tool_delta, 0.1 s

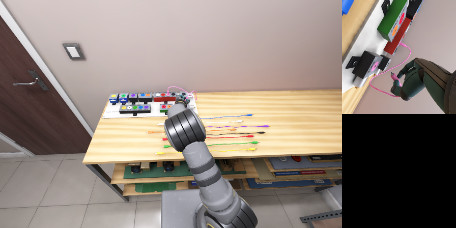R 97 547 641, 71 34 62, -64 -7 77, 2, tips 15 28 91, 15 48 92, 5 38 53. Base. Camera 645, 0 73 68, 100 0 0

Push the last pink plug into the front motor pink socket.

R524503512499499500498t501507497i501494497m500500500 B500500500
